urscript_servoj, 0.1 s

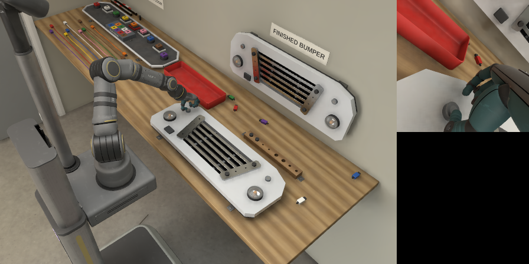R joints -63 42 -46 106 13 15 35, 530 155 64, 0 0 -100, 97 -25 0, 16, tips 14 20 91, 14 59 92, 5 37 56. Torso joints 573. Base. Camera -222 -863 1162, 44 56 -70, 79 -62 0
servoj([-1.0972, 0.7333, -0.8111, 1.8427, 0.2239, 0.2675, 0.6114])
rq_move(205)
set_thumb([0.014, 0.020, 0.091])
set_index([0.014, 0.059, 0.092])
set_middle([0.005, 0.037, 0.056])
set_torso([0.573])
set_base([0.000, 0.000, 0.0000])

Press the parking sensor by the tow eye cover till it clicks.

servoj([-1.0551, 0.7547, -0.7860, 1.8007, 0.2296, 0.2738, 0.5998])
rq_move(204)
set_thumb([0.014, 0.019, 0.091])
set_middle([0.005, 0.037, 0.061])
